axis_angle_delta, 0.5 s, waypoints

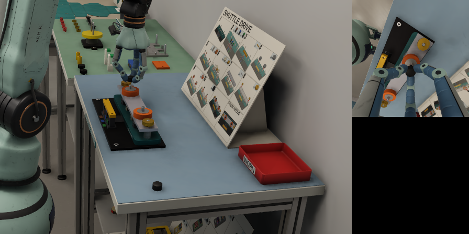R 281 200 108, -1 0 -100, 100 -1 -1, 15, tips 0 -15 146, 13 8 146, -14 9 146. Base. Camera -56 -1230 639, 29 87 -40, 96 -29 8

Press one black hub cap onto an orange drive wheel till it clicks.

position: 0.0 0.2 -0.7; rotation: -0.09 -1.00 0.01 2.2; gripper: 0.0; thumb: 0.0 1.5 -0.8; index: -2.0 -1.2 -1.2; middle: 2.0 -1.2 -1.2
